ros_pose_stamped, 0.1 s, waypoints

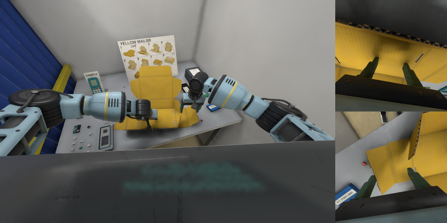R 484 -156 913, 0 5 -100, 0 100 5, 87. L 470 88 868, 39 0 -92, 0 100 0, 67. Base. Camera 79 -5 1437, 61 -3 -79, -5 -100 0
right_pose: {position: {x: 0.4840, y: -0.1555, z: 0.9129}, orientation: {x: -0.001, y: 1.000, z: 0.024, w: 0.000}}
right_gripper: {position: 0.0869}
left_pose: {position: {x: 0.4697, y: 0.0876, z: 0.8675}, orientation: {x: -0.002, y: 0.980, z: 0.001, w: 0.199}}
left_gripper: {position: 0.0667}
base: {forward: 0.0000, left: 0.0000, turn_left: 0.000}

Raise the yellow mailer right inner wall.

right_pose: {position: {x: 0.4843, y: -0.1402, z: 0.9190}, orientation: {x: -0.001, y: 0.999, z: 0.035, w: -0.001}}
right_gripper: {position: 0.0849}
left_pose: {position: {x: 0.4687, y: 0.0878, z: 0.8566}, orientation: {x: -0.001, y: 0.982, z: 0.001, w: 0.190}}
left_gripper: {position: 0.0668}
base: {forward: 0.0001, left: 0.0000, turn_left: 0.000}
